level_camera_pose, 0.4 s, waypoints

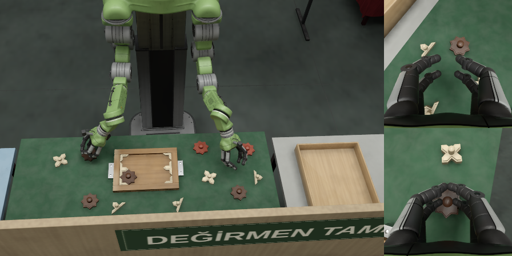R -408 1631 983, -57 79 -21, -35 0 94, 0, tips 18 -7 146, 18 6 146, -18 16 147, -18 -19 146. L 284 1578 905, 35 79 -51, -83 1 -56, 27, tips 18 22 146, 18 -22 146, -18 -22 146, -18 22 146. Base. Camera 1674, 4 82 57, 100 -5 0
R398908496443579479465500594000t500500500i500500500m500500500r500500500 L571894476535579449417501444027t500500500i500500500m500500500r500500500 B500500500

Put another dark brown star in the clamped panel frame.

R407897493446579471452500588000t500502500i500497499m500495499r500505499 L571894476535579449417501444028
